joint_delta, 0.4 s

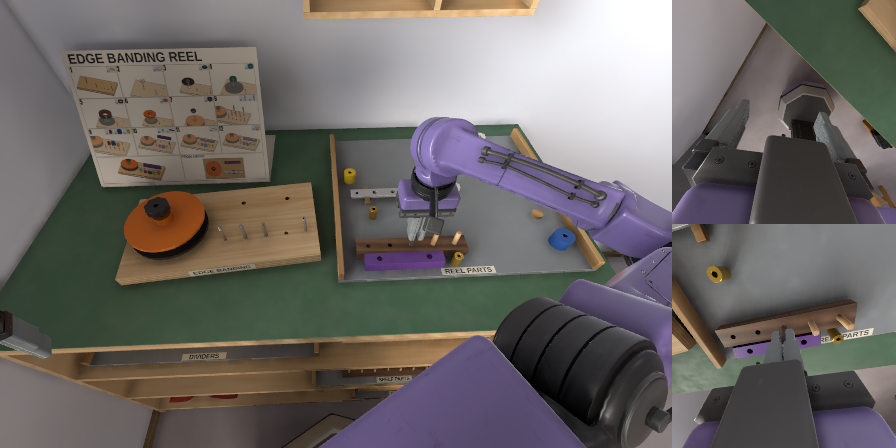R joints 145 103 37 133 -54 -123 107, 352 -367 876, 0 0 -100, -49 -87 0, 7. L joints 165 -13 -11 120 35 -58 -5, 428 276 951, 0 0 -100, 0 -100 0, 94. Torso joints 672. Base. Head -31 52. Camera 114 -39 1381, 52 -32 -79, -52 -85 0

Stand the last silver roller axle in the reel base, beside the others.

R511399543513594519568493 L499501499499500500500500 B500500500 E499500
